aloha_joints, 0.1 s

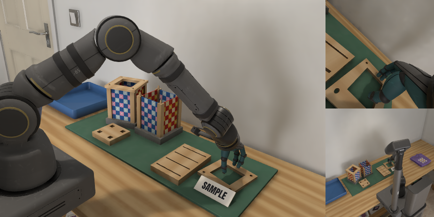R joints 32 49 -8 88 -110 -22 93, 525 -283 47, 0 0 -100, 98 -17 0, 41, tips 12 12 104, 18 66 106, 3 66 105. Torso joints 574. Base. Camera -167 -582 559, 71 58 -41, 64 -77 3
[0.555, 0.860, -0.137, 1.543, -1.915, -0.386, 1.617, 0.51, 0.012, 0.012, 0.104, 0.018, 0.066, 0.106, 0.003, 0.066, 0.105, 0.574, 0.000, 0.000, 0.000]

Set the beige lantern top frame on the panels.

[0.462, 0.968, -0.234, 1.351, -2.001, -0.447, 1.816, 0.51, 0.012, 0.012, 0.104, 0.018, 0.066, 0.106, 0.003, 0.066, 0.105, 0.574, 0.000, 0.000, 0.000]
